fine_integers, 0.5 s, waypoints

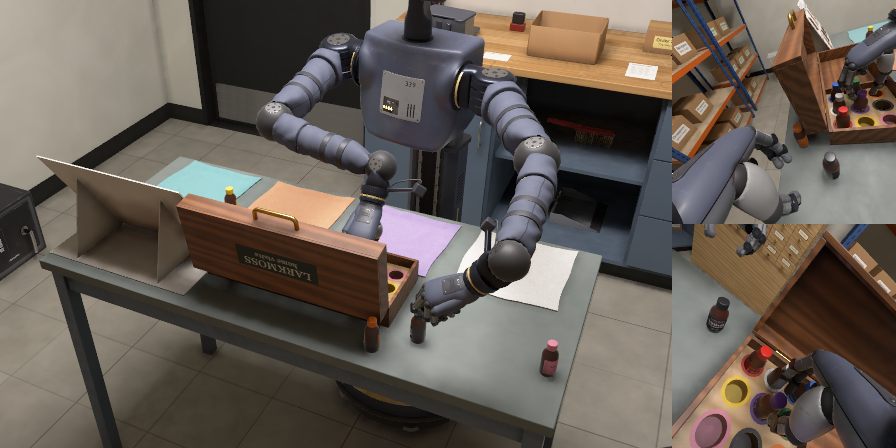R 499 146 894, 0 0 -100, 99 17 0, 30, tips 15 24 125, 24 69 126, 6 69 126, -10 41 62, -22 40 57. L 617 389 947, -26 -18 -95, -57 82 0, 36, tips 15 -21 124, 23 -72 125, 7 -73 126, -10 -40 66, -21 -39 60. Base. Camera 1613 859 1885, -67 -49 -56, -58 82 -1
49912,14643,89390,-20256,-24007,21,3012,1474,2392,12478,2424,6895,12557,607,6913,12561,-999,4124,6249,-2186,3951,5671,61733,38942,94662,8525,-27060,1326,3597,1461,-2137,12443,2348,-7207,12544,674,-7262,12568,-991,-4022,6605,-2118,-3940,5970,0,0,0

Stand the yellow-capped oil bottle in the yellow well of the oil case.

49930,14660,89971,-20255,-24008,22,2989,1538,2433,12481,2421,6943,12559,604,6924,12558,-997,4033,6552,-2105,3948,5927,61730,38943,94666,8525,-27060,1326,3651,1475,-2081,12444,2346,-7212,12542,678,-7280,12574,-996,-4021,6570,-2166,-3934,5904,0,-2,0
